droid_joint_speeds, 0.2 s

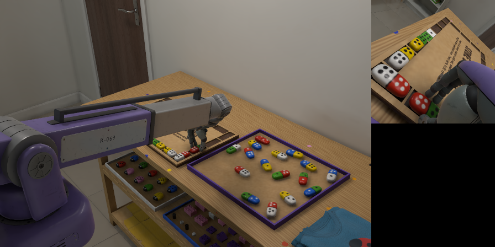R joints -7 75 239 39 -72 -92, 727 199 35, 0 0 -100, 3 100 0, 27, tips 15 25 122, 23 67 123, 6 66 123, -8 29 65, -17 31 57. Torso joints 688. Base. Camera -158 -793 883, 56 67 -49, 74 -67 -6

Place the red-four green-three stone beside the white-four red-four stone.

[0.01, 0.07, -0.007, -0.01, -0.06, 0.04, 0.65, 0.002, -0.022, 0.001, 0.000, 0.022, 0.000, 0.000, 0.025, 0.000, 0.000, -0.001, 0.013, -0.006, -0.003, 0.010, 0.000, 0.000, 0.000, 0.00]
